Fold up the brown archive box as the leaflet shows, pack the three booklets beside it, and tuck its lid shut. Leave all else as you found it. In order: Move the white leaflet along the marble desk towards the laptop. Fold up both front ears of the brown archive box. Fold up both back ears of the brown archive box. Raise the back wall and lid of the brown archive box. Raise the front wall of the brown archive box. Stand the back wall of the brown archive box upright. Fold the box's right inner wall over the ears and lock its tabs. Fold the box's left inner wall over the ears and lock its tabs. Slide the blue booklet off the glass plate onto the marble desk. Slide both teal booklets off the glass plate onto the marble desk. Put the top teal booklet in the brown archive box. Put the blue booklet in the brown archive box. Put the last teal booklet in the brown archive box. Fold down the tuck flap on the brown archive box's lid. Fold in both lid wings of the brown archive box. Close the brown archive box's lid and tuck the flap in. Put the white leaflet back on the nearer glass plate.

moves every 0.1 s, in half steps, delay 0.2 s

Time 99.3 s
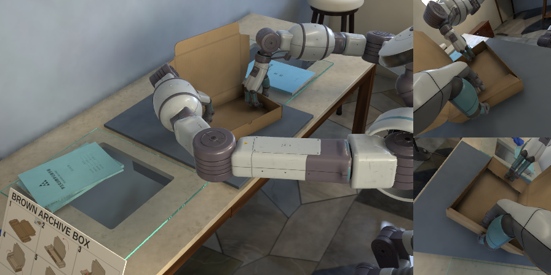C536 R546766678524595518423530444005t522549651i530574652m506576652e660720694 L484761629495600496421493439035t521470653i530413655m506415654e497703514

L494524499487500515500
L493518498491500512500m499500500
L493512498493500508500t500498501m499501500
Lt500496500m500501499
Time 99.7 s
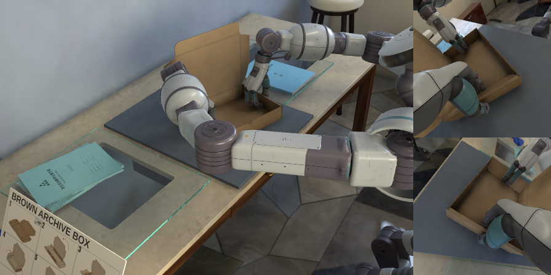C536 R546766678524595518423530444005t522549651i530574652m506576652e660720694 L483765628482598487422478441036t521470653i530414655m506412655e498701517

Lt500496500
Lt500495500
hold
Lt500497500
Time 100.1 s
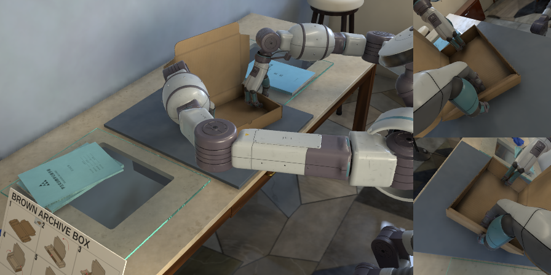C536 R546766678524595518423530444005t522549651i530574652m506576652e660720694 L483766628481597485423476441031t521465653i530414655m506413654e498700517

Lt500496500
Lt500495498i500504499m500502499
hold
Li499505499
Lt501495499m500502500
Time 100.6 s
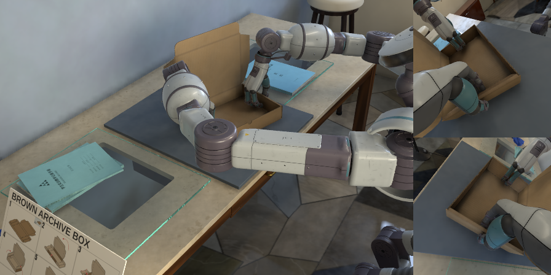C536 R546766678524595518423530444005t522549651i530574652m506576652e660720694 L482766628481597485423476441028t521462653i530415654m506413654e498700517

Lt501494499i500505499
Lt501493499
Lt501493498i500506499m500502499
Lt501492498
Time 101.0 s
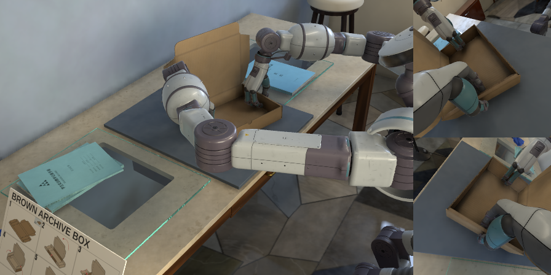C536 R546766678524595518423530444005t522549651i530574652m506576652e660720694 L482766628481597485423476441026t521462653i530416654m506414654e498700517

Lt501491498i500507499m500503500
L496504501502500499500t501490498m500503500
Lt501489497i500508498
L496504501500500497500t501487497i499509498m500504499
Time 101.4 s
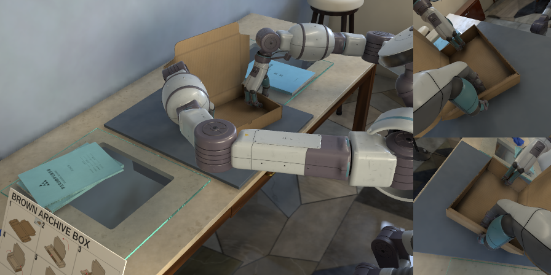C536 R546766678524595518423530444005t522549651i530574652m506576652e660720694 L482766628481597485423476441025t522461653i530417654m506415654e498701517

L496504501500500497500i499510497
L496504501t501486496i499511497m500505498
L496504501502500499500
L494504499t501485495i500512497m500506498
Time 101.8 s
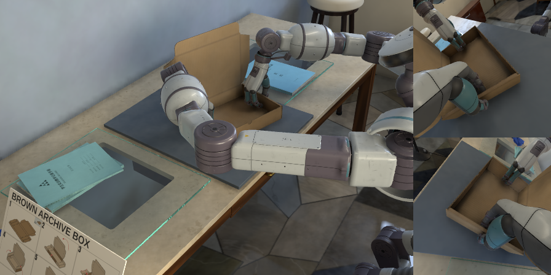C536 R546766678524595518423530444005t522549651i530574652m506576652e660720694 L482766627483598487422478441023t522460653i530417654m506415654e498701517

L494506499502498499500
Lt501484495i500513496m500506498
L496504501500500497500
Lt502483495i500514496m500507498
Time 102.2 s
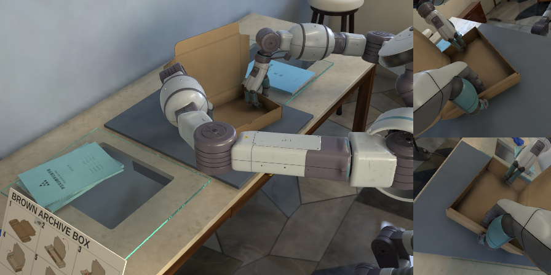C536 R546766678524595518423530444005t522549651i530574652m506576652e660720694 L482766627484598488422480440022t521459652i530417654m506416654e498702516

L496506501t502482494i500515496
L494506499502500499500
Lt502480494i499516496m500508498
L492506499504500495500
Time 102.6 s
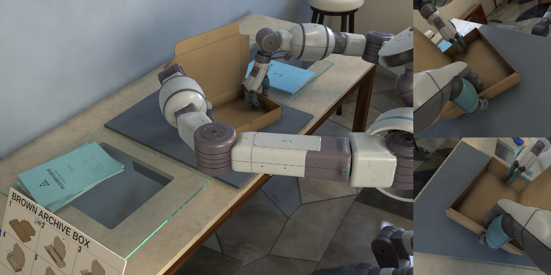C536 R546766678524595518423530444005t522549651i530574652m506576652e660720694 L482766627485598489422482441021t522458652i530418654m506416654e498703515

L489506496511500484500t502479493i499517495m500509497
L485506494517500476500t502478492i500519494m500510497e498528478
L484508492519500475500t502478492i500520493
L484508492519498475500i500522493m500511496
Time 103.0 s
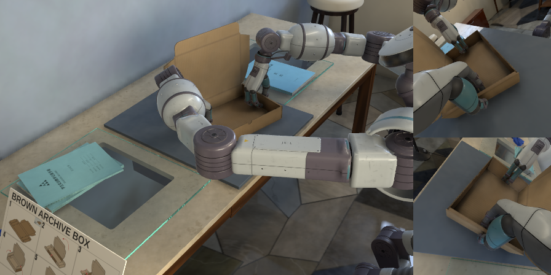C536 R546766678524595518423530444005t522549651i530574652m506576652e660720694 L481766627494600495421492440018t522456652i530417655m506417654e497706513

L484510492520498474500
L484512492520500474500
L487512493519500475500
L488512494516500478500t501486495i498522492m501511495e505530496
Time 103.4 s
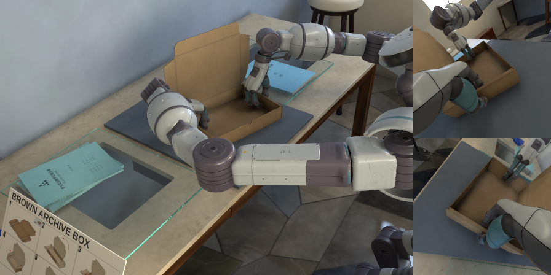C536 R546766678524595518423530444005t522549651i530574652m506576652e660720694 L480766626513599510422516440013t522451650i531418655m505417654e498715509

L489512496514500479500
L493510498507500489500
L498506501493500508500t501491497
L505504506483500524500
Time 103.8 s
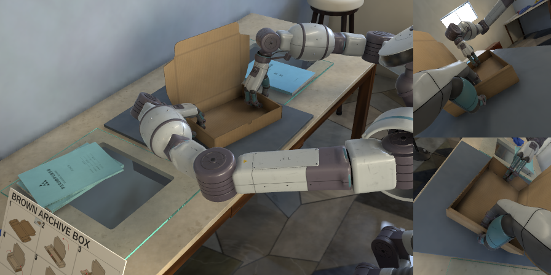C536 R546766678524595518423530444005t522549651i530574652m506576652e660720694 L479768625527594521426534443005t522445648i530421654m506420653e498720509

L507506509478500530500
L507508509475500530500t502490497i500518493m500508497e495452514
L507510509476500528500e496452518
L506514508476500528500
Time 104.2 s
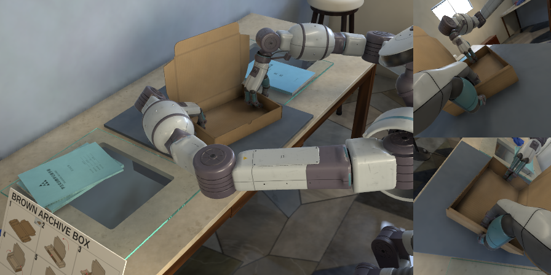C536 R546766678524595518423530444005t522549651i530574652m506576652e660720694 L479767625511599509421514440004t521447649i529424653m506422652e497712510

L506516508475500530500t502486495i500516494m500506498
L503518508478500530500
L502518506479500529500t502483493i500515495m500504499
L501520504478500527500e505466529
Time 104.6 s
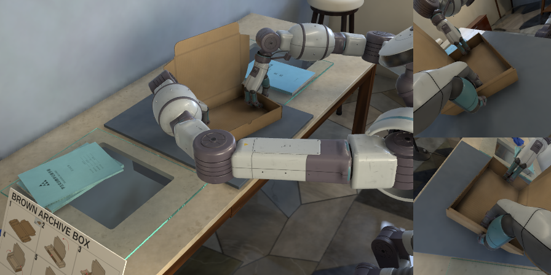C536 R546766678524595518423530444005t522549651i530574652m506576652e660720694 L480767626489599491421486440004t522450651i530426652m506425651e497703514

R500514503500500497500 L500524503477500526500e507468532
L497524502482500522500e506478528
Lt503477490i499512496m500502500
L493520498499500498500
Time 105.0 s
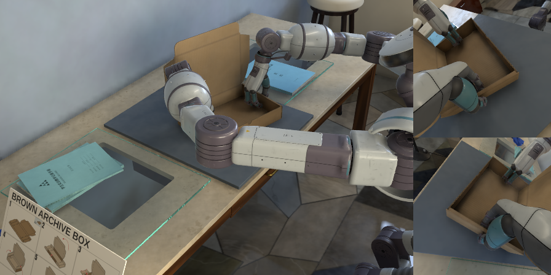C536 R546766678524595518422530445005t522550651i530575652m506576653e660720694 L481767627471593478426463443006t522453651i530428652m506426651e499696521

L490516497507500489500
L490512497509500488500
R498514501 L493512498504500492500
hold
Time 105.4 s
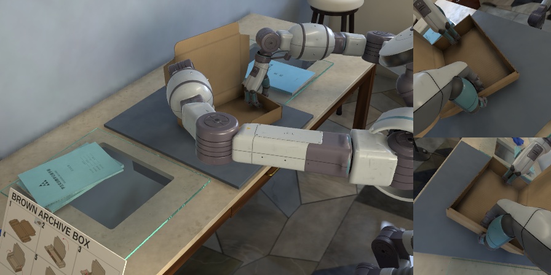C536 R546766678524595518422530445005t522550651i530575652m506576653e660720694 L480767626474594480425467442005t522452651i529427652m506425651e498698518

L496514501
hold
R498512501 L496512501
R498508501 L496510501
R498506501 L496506498
R499504498502496499500 L499504493498498501500
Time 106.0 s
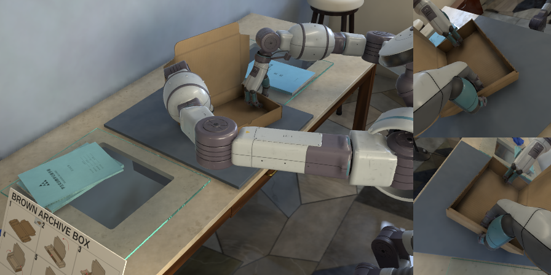C536 R546766678525595518422530445005t522550651i530575652m506576653e660720694 L480767626476595481424470442005t522452651i529427652m506425652e498699518

R499502496502494499500 L505502484498496501500t503479492i500513496m501504499
R499502493500492500500 L511502471498492501500
R499502488500488500500 L518502461500490500500e492490451
R499502483502486499500 L522502453500488500500
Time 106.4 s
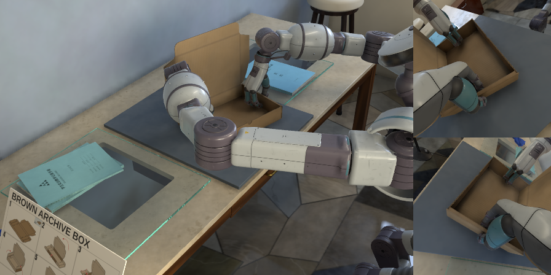C536 R546766677524595518424530442005t522550651i530575652m506576653e660720694 L481767625477595480426469440005t521451651i529426652m506425652e497698514

R498502481500484497500 L523502449498486501500
R498502481500484497500 L525504450498484501500
R499502483502486499500 L526504452500486500500
R499502483502486499500 L526504455500486500500e498492446
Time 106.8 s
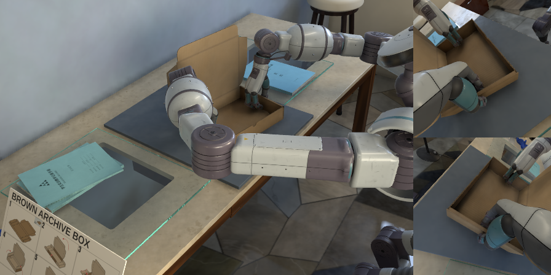C536 R546766674522595520431530435005t522550651i530575652m506576653e658720693 L486767615478595478432469433005t521451651i529426653m506425652e496697501

R498502484500486500500 L522504457497488500500
R497504487500490500500 L519504465497490500500
R498506491502492499500 L513506475500492500500
R499508496 L506510482
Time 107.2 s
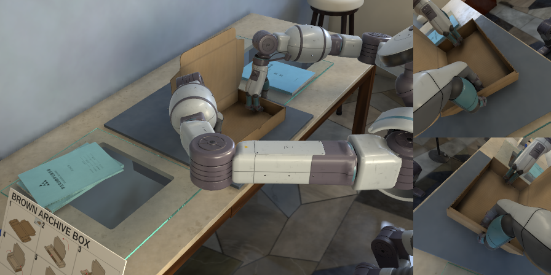C536 R545766671520595523437530428005t522550651i530575652m506576653e656721693 L491767606480595476439469427005t521451651i529426653m506425652e496695492

R498510497 L504512489497498500500
R499510498
Lt505479492i500514495
hold
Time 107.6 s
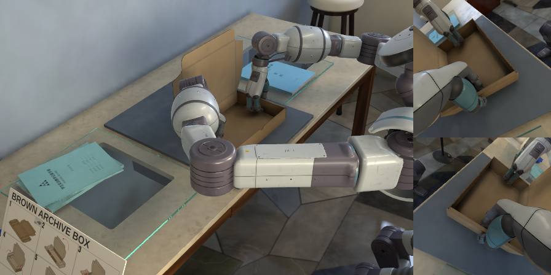C536 R545766670519595524439530427005t522550651i530575652m506576653e655721692 L493767604481595476442470425005t521451651i529426653m506425652e496696489

hold
R498508501496500501500t502513495i500492498m500498499 L499510496502502496500t503488496i500508498m500503499
R496508501492500506500t500501500i500499500m500499500 L497510500507504492500t500499500i500501500m500501500
R496508501491502507500t500499500i500501500m500501500 L497510502509502493500t500501500i500499500m500499500
R496506501489502509500 L495508504509502493500
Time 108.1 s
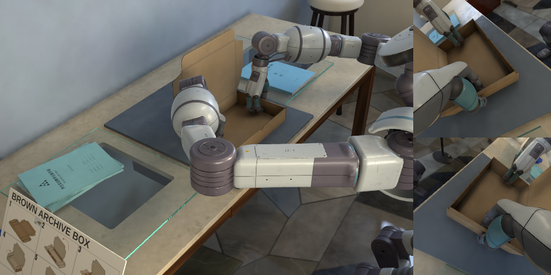C536 R545766670518596521438528426006t523549651i530575652m506576653e657722693 L493767604483596478441472424006t521452652i529426653m506425652e496697488

R496504501489500509500t500501499i500502500m500502500 L495504504511502491500t500500499i500498500m500498500
R497500502489500509500t500501499i500502500m500502500 L496500501511502491500m500498500
R500496503487502510500t500498499i500505500m500505500 L499498498513500490500t499502499i500495500m500495500e501508484
R501496502489500511500t499488500i500511501m500510501e525504503 L499494498513500490500t500513500i500490501m500490501
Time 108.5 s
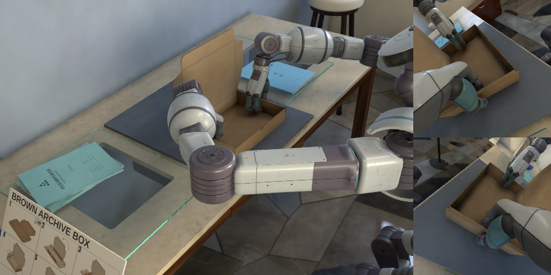C536 R544767670513598515437520425010t522546652i530576652m506577653e659724693 L492767605488598485439480424010t521455652i529425653m506424652e496700486

R501492502489500511500t499479501i500515502m500513502 L499492498511500491500t500520501i501486502m500487502
R502486503489500509500t499479501i500515502m500512501 L498486497511500491500t501519502i501485502m500487502
R502466503491500507500t500489501m500507501 L498466497508500491500t501510501i501491501
R502442503494500505500i500504500m500502500 L498442497505500494500m500497500
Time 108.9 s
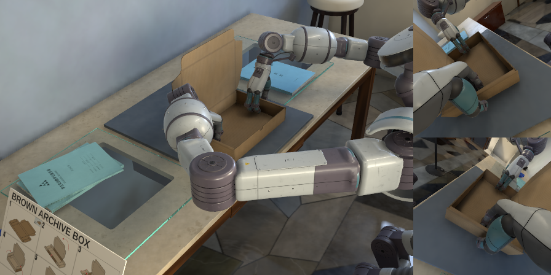C536 R544765670504600505435507424038t522531653i530589654m506589654e665726693 L492766605495600494437493422037t521470652i529413654m506412654e496702480

R509428508495500504500i500499500m500499500 L495428491505500496500i500501500
R515436513 L489434483503500498500m500502500e502478483
R524470524498500501500i500498500 L481472472e502486480
R527510532i500498500 L474510467502500499500e503502478
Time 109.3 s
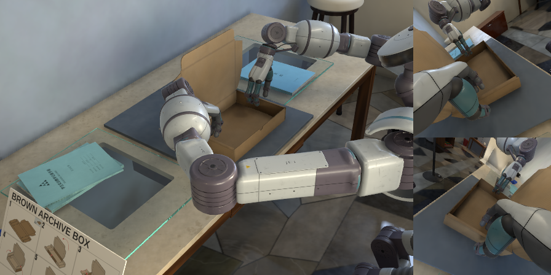C536 R545753671500600501435501424050t522524653i530595654m506593654e666722694 L491753604499600499437499422049t522476653i530407655m506407654e497699477

R518536524i500498500 L480536478
R505538509 L491538492
R501528502 L499526498
R500528503500500497500m500501501 L497526500m499498501
